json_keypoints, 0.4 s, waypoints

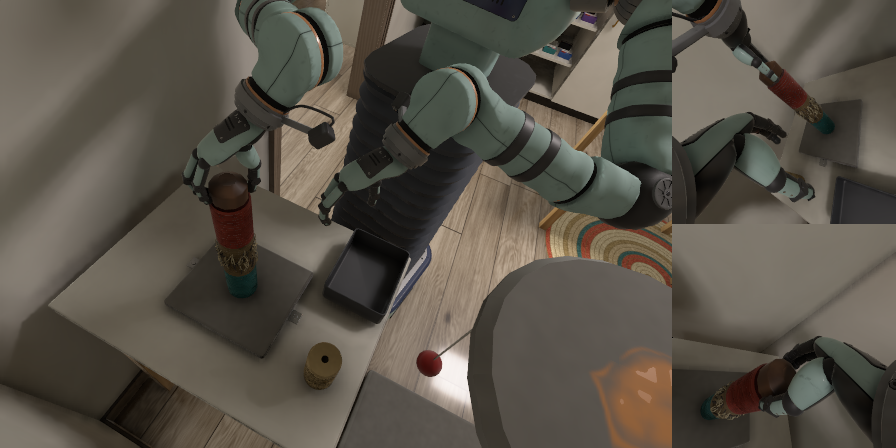R 574 -56 306, 0 0 -100, 89 -45 0, 46, tips 14 10 105, 18 68 105, 3 67 105. L 453 68 273, 0 0 -100, -91 41 0, 70, tips 13 2 105, 18 -81 105, 4 -80 105. Base. Camera 766 217 672, -54 -28 -79, -62 77 15
{"right": {"points": [574.7, -55.6, 425.7, 545.2, -41.4, 305.7, 603.7, -70.9, 305.7], "thumb": [13.7, 9.6, 104.5], "index": [17.7, 68.1, 105.2], "middle": [2.9, 67.2, 105.3]}, "left": {"points": [453.5, 67.9, 393.0, 412.3, 86.4, 273.1, 494.3, 49.5, 273.0], "thumb": [12.8, 2.0, 104.6], "index": [17.7, -80.5, 105.4], "middle": [3.5, -80.4, 105.4]}, "base": [0.0, 0.0, 0.000]}

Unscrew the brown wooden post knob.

{"right": {"points": [573.4, -57.0, 426.3, 549.6, -66.2, 306.4, 595.4, -46.9, 306.1], "thumb": [12.7, 31.4, 100.7], "index": [17.0, 52.1, 102.4], "middle": [3.9, 57.2, 102.7]}, "left": {"points": [453.1, 68.1, 393.1, 411.8, 86.5, 273.2, 494.0, 49.5, 273.1], "thumb": [12.9, 1.7, 104.0], "index": [17.7, -80.7, 104.9], "middle": [3.5, -80.4, 104.7]}}
